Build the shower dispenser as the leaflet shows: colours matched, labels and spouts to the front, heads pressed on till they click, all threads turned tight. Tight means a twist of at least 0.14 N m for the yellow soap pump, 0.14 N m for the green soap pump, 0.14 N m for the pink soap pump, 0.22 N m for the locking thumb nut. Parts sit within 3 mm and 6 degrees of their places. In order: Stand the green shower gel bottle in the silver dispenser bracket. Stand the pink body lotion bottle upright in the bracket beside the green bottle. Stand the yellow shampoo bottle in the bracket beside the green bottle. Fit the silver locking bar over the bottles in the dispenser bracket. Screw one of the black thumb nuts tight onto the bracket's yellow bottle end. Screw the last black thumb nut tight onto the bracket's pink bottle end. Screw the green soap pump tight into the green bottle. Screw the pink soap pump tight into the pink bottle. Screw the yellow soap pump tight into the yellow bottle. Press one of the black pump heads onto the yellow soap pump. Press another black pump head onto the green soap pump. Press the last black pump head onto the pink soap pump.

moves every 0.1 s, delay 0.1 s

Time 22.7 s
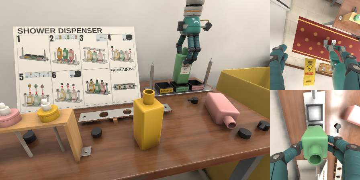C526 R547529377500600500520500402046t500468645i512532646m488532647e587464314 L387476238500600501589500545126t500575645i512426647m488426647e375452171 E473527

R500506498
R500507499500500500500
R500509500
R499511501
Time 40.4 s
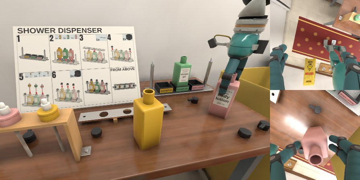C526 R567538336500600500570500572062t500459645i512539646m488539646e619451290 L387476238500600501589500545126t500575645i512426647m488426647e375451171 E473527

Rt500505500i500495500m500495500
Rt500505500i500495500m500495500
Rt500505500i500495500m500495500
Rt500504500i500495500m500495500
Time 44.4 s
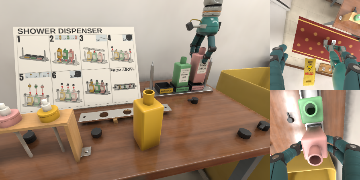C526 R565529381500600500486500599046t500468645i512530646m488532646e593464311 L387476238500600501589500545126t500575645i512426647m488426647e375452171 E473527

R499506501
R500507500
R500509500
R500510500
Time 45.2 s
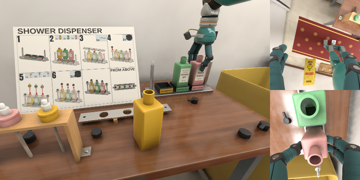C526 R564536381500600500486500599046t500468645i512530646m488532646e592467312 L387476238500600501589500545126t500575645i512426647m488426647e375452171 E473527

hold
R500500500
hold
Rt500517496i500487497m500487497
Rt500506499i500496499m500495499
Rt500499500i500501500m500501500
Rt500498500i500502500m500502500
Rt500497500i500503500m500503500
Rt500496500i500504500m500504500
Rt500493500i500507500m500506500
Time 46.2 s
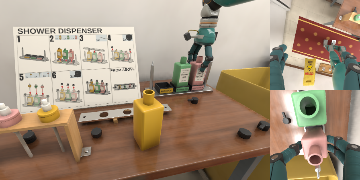C526 R564536381500600500486500599053t500464645i512534646m488535646e592467312 L387476238500600501589500545126t500575645i512426647m488426647e375452171 E473527

Rt500495500
hold
hold
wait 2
R500490500t500494500i500507500m500506500
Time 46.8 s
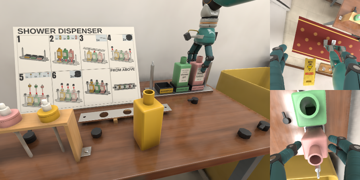C526 R564536381500600500486500599063t500459645i512539646m488540646e592467312 L387476238500600501589500545126t500575645i512426647m488426647e375452171 E473527

R500479500
R500468499
R498464496
R491465489500499499500
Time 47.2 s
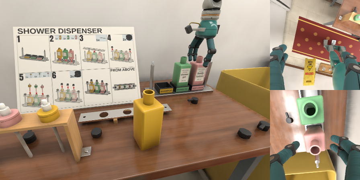C526 R564526380499600500486500599074t500454645i512546646m488545646e594462311 L387476238500600501589500545126t500575645i512426647m488426647e375452171 E473527

R484469481499498499500
R475476470499496500500
R467483461500495500500e514485491
R463491456500495500500
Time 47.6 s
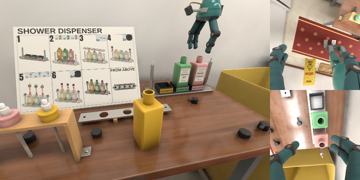C526 R556514370500600500482500598075t500453645i512546646m488545646e599455308 L387476238500600501589499545126t500575645i512426647m488426647e375452171 E473527

R462496455499496500500
R462499455499496501500
R462503455499495501500
R462505454499495500500
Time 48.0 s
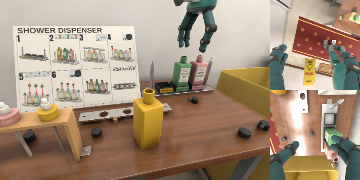C526 R539512351500600501475500597075t500453645i512546646m488545646e600453307 L387475238500600501589500545126t500575645i512426647m488426647e375451171 E473527

R461505455499495500500
R461506455499495500500
R463507456499495500500e481501510
R464508457500495501500
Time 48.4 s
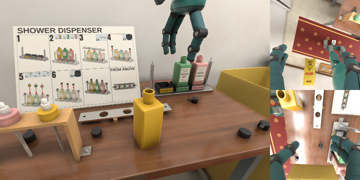C526 R523514331501600500468500595075t500453645i512546646m488545646e593454310 L387476238500600501589500545126t500575645i512426647m488426647e375451171 E473527

R466508460500496501500
R471507465499496500500
R476506472499497500500
R482505479
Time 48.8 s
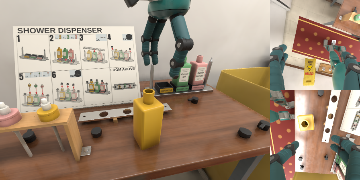C526 R509517314500600500462500592075t500453645i512546646m488545646e583457315 L386476238500600501589500545126t500575645i512426647m488426647e375451171 E473527

R487503485500499500500
R493501493
R498501498
hold
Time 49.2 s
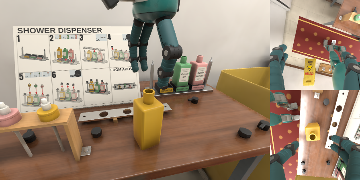C526 R504518309501600500461500592075t500453645i512546646m488545646e579458316 L387476238500600501589500545126t500575645i512426647m488426647e375451171 E473527

hold
R500510498499499501500
R500519496
R501523496500499500500
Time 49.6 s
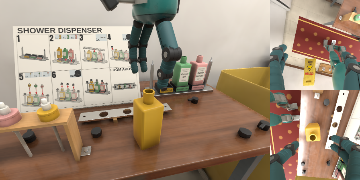C526 R504521308500600499460500592075t500453645i512546646m488545646e579460316 L386476238500600501589500545126t500575645i512426647m488426647e375451171 E473527

R500522497500499500500
R500518498
R500514499
R500514500
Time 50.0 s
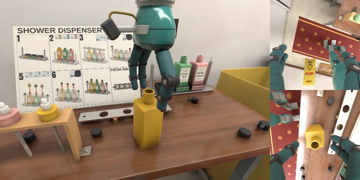C526 R505530307500600499459501591075t500453645i512546646m488545646e579464316 L387476238500600501589500545126t500575645i512426647m488426647e375451171 E473527

R500517500e499506500
R500516500e499505500
R499512501
R500508500
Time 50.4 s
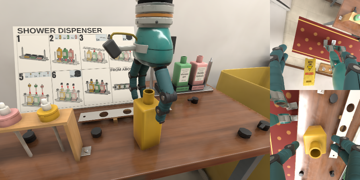C526 R504537307500600499459501591075t500453645i512546646m488545646e578467316 L387476238500600501589500545126t500575645i512426647m488426647e375451171 E473527

R500505500
R500503500
hold
hold
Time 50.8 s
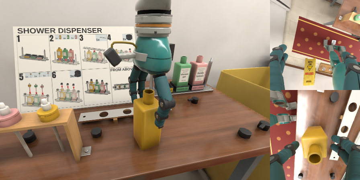C526 R504538307500600499459500591075t500453645i512546646m488545646e578468316 L387476238500600501589499545126t500575645i512426647m488426647e375451171 E473527

hold
Rt500506500i500495500m500495500
hold
Ri500495500m500495500
Rt500505500i500495500m500495500
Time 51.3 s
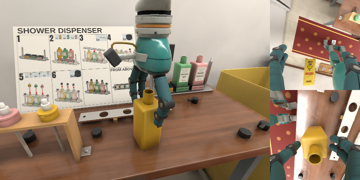C526 R504538307500600499459500591066t500459645i512542646m488541646e578468316 L387476238500600501589500545126t500575645i512426647m488426647e375451171 E473527

Rt500505500i500495500m500495500
Rt500505500i500495500m500495500
Rt500505500i500495500m500495500
Rt500505500i500495500m500495500
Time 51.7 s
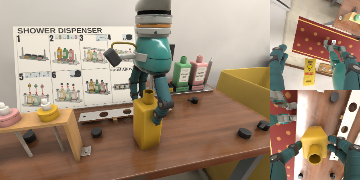C526 R504538307500600499459500591055t500464645i512536646m488536646e578468316 L387476238500600501589500545126t500575645i512426647m488426647e375451171 E473527

Rt500504500i500495500m500495500
Rt500504500i500495500m500495500
Rt500499500i500495500m500501500
Rt500505500i500497500m500497500
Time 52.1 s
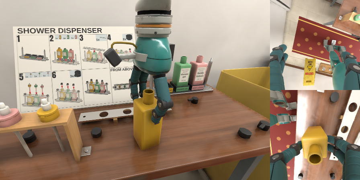C526 R504538307500600499459500591050t500466645i512532647m488533646e578468316 L387476238500600501589500545126t500575645i512426647m488426647e375451171 E473527

Rt500514497i500492498m500491498
Rt500522494i500486497m500484497
R500496500t500522493i500484496m500483496
R501488500t500523493i500482496m500482496
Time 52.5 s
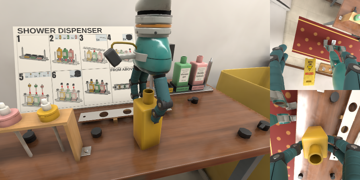C526 R504538307500600499459501591046t500469645i512532646m488532646e578468316 L387476238500600501589500545126t500575645i512426647m488426647e375451171 E473527

R504484503500506500500
R510486509500516500500
R516490515500528500500
R520491521500538500500
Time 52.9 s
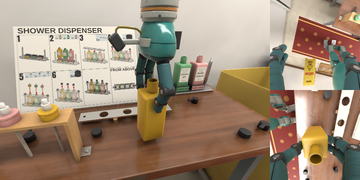C526 R508532311500600500481500598046t500469645i512532646m488532646e583464315 L387476238500600501589499545126t500575645i512426647m488426647e375451171 E473527

R521492524500543501500
R520493525500544501500
R519493526499544500500e515491493
R518493528499545500500e512491494
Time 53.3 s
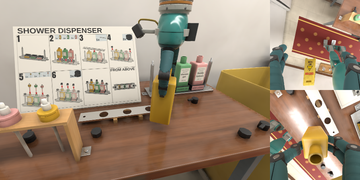C526 R517529322499600499545501589046t500469645i512532646m488532646e592461312 L387476238500600501589499545126t500575645i512426647m488426647e375451171 E473527

R516493529500545500500e509494495
R515495529500544500500e507496496
R514494530500544500500
R513495530500544500500
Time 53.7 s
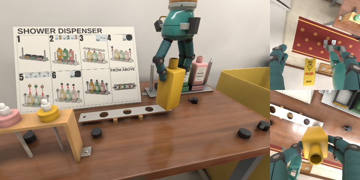C526 R524527335499600500591501541046t500469645i512532646m488532646e595459310 L387476238500600501589499545126t500575645i512426647m488426647e375452171 E473527

R511495531500544500500
R509495532500545500500
R508496532500545500500
R507496532500545500500
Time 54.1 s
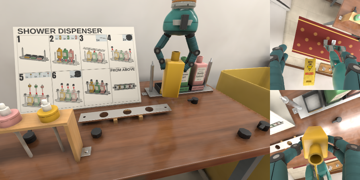C526 R528525349499600500597501475046t500469645i512532646m488532646e593459311 L387476238500600501589500545126t500575645i512426647m488426647e375452171 E473527

R505497532500544500500
R504498532500544500500
R502500532500544500500e483500507
R501501530500542500500
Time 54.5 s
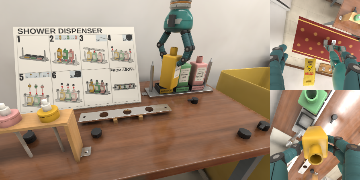C526 R530524363500600500560500420046t500469645i512532646m488532646e587460314 L387476238500600501589500545126t500575645i512426647m488426647e375452171 E473527

R499502526500536500500
R498503521501527500500
R499505515501517500500
R499507508500507500500
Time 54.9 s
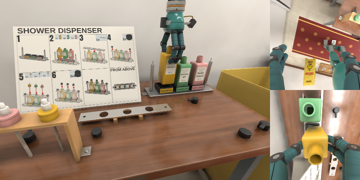C526 R530525372500600500522500402046t500469645i512532646m488532646e580462316 L387476238500600501589500545126t500575645i512426647m488426647e375451171 E473527

R499506504500502500500
hold
hold
hold
R500503500
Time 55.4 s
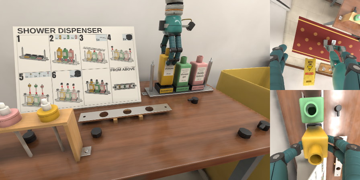C526 R529527373500600500520500402046t500469645i512532646m488532646e579463316 L387476238500600501589500545126t500575645i512426647m488426647e375451171 E473527

R499507500
R499508500
R500506501
R500506501
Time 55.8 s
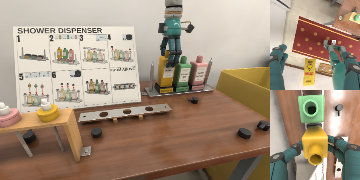C526 R529530373500600500520500402046t500469645i512532646m488532646e578464316 L387476238500600501589499545126t500575645i512426647m488426647e375451171 E473527

R500509500
R500511500
R500511500
R500508500
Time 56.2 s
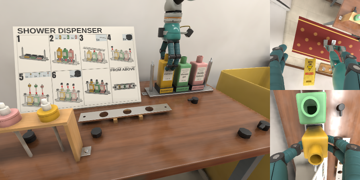C526 R529534373500600500520500402046t500469645i512532646m488532646e578466317 L387476238500600501589500545126t500575645i512426647m488426647e375451171 E473527

R500506500
hold
hold
hold
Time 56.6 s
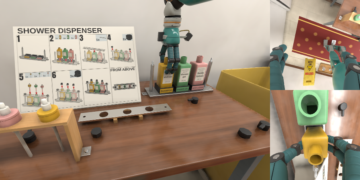C526 R529536373500600500520500402048t500467645i512533646m488533646e578467317 L386476238500600501589500545126t500575645i512426647m488426647e375451171 E473527

Rt500511497i500491498m500491498
Rt500501500i500499500m500499500
Rt500499500i500501500m500501500
Rt500498500i500503500m500503500
Rt500497500i500504500m500504500
Rt500493500i500507500m500507500
Rt500493500i500505500
Rt500495500m500504500
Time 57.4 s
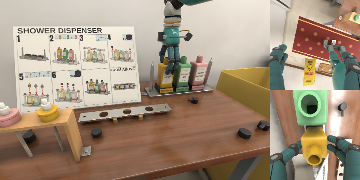C526 R529536373500600500520500402060t500461645i512539646m488539646e578467317 L387476238500600501589500545126t500575645i512426647m488426647e375451171 E473527

hold
hold
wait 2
R500490500t500502500i500498500m500498500
R500479500t500509499i500493499m500493499
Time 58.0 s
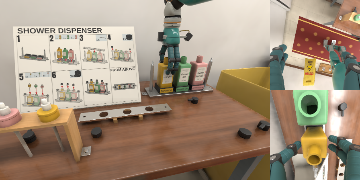C526 R529535373500600500520500402063t500459645i512539646m488540646e578466317 L387476238500600501589500545126t500575645i512426647m488426647e375451171 E473527

R500467499t500503500i500498500m500498500
R500461499t500511499i500492500m500492500
R499459498t500499501i500501501m500500501
R495464495
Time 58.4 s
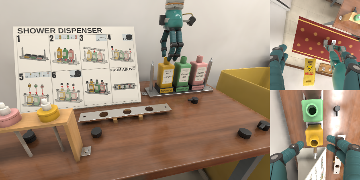C526 R529517372500600500520500402050t500467645i512534647m488534647e579459316 L387476238500600501589500545126t500575645i512426647m488426647e375451171 E473527

R486477486
R477491476
R469505467t500499500
R464513462
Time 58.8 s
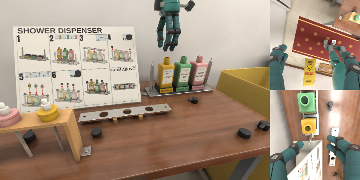C526 R520513363500600500520500402055t500464646i512536647m488536647e578457316 L387476238500600501589500545126t500575645i512426647m488426647e375451171 E473527

R462520461
R463524462
R464529463e483509504
R466532465
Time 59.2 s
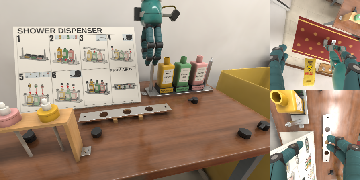C526 R504524346500600500520500402055t500463646i512536647m488536647e573460317 L387476238500600501589500545126t500575645i512426647m488426647e375451171 E473527

R470533469
R474536474
R481534482
R489529489
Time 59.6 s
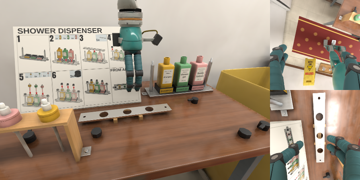C526 R493539335500600500520500402055t500463646i512536647m488536647e565468319 L386476238500600501589500545126t500575645i512426647m488426647e375452171 E473527

R494522494
R498517497
R500509500
R500503500
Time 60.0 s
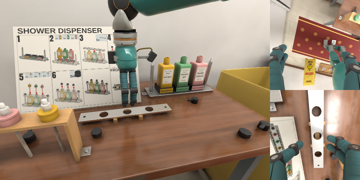C526 R491546333500600500520500402055t500463646i512536647m488536647e563472318 L387476238500600501589500545126t500575645i512426647m488426647e375451171 E473527

hold
hold
R500507498
R501514496
R501518495500500499500
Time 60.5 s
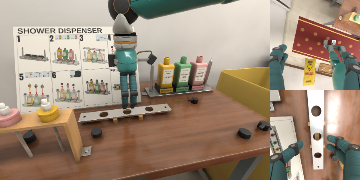C526 R491549332500600500520500402055t500463646i512536647m488536647e563474318 L387476238500600501589500545126t500575645i512426647m488426647e375452171 E473527

R500517497
R500516498
R500515499
R500512500
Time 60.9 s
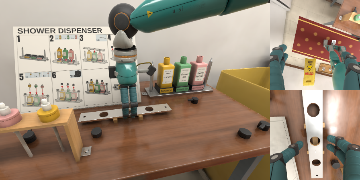C526 R491556331500600500520500402055t500463646i512536647m488536647e562477318 L387476238500600501589500545126t500575645i512426647m488426647e375451171 E473527

R500509500
hold
hold
R500500501
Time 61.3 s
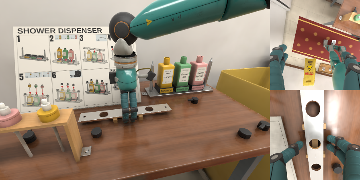C526 R491559331501600500520500402055t500463646i512536647m488536647e562478318 L387476238500600501589500545126t500575645i512426647m488426647e375451171 E473527

hold
R500500500t500504500i500495500m500495500
Rt500512500i500488500m500488500
Rt500512500i500488500m500488500
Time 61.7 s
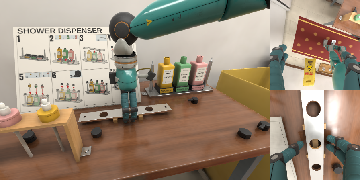C526 R491559331500600500520500402048t500467646i512532647m488532647e562479318 L387476238500600501589500545126t500575645i512426647m488426647e375451171 E473527

Rt500502499i500498499m500498499
Rt500505499i500496499m500496499
Rt500510497i500493498m500492498
R500499500t500513497i500490498m500490498
R501492500
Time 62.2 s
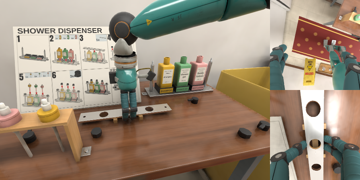C526 R491559331500600500520500402035t500473645i512526646m488526646e562478318 L387476238500600501589500545126t500575645i512426647m488426647e375451171 E473527

R504483500t500512497i500490498m500490498
R514478501
R527476503
R539473507
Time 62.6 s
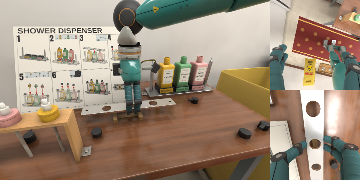C526 R497550332500600500520500402035t500474645i512526647m488526647e569473318 L387476238500600501589499545126t500575645i512426647m488426647e375451171 E473527

R546469511
R549469515
R548470519
R547470523
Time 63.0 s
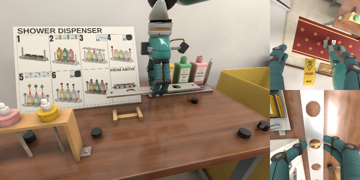C526 R518537338500600500520500402035t500474645i512526647m488526647e587464314 L386476238500600501589499545126t500575645i512426647m488426647e375451171 E473527

R546470527e529479486
R544472531500500500500
R541473534
R537477536
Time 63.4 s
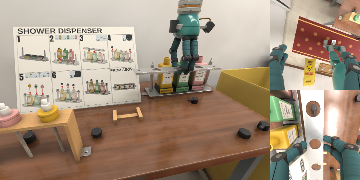C526 R537525352500600500520500402035t500474645i512526647m488526647e598457308 L387476238500600501589499545126t500575645i512426647m488426647e375452171 E473527

R533479537500500500500
R525487531
R516494524
R508501515
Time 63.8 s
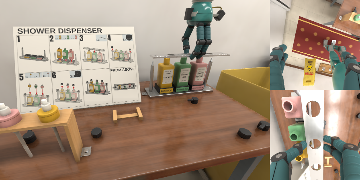C526 R548519365499600499520500402035t500474645i512526647m488526647e597456308 L387476238500600501589500545126t500575645i512426647m488426647e375452171 E473527

R504504507
hold
R500501501
hold
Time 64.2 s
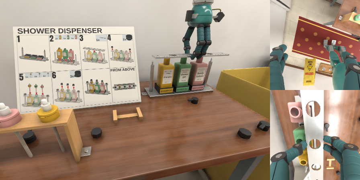C526 R549520367500600500520500402035t500474645i512526647m488526647e597457309 L387476238500600501589500545126t500575645i512426647m488426647e375452171 E473527

hold
R499500506
R497501512
R496503516
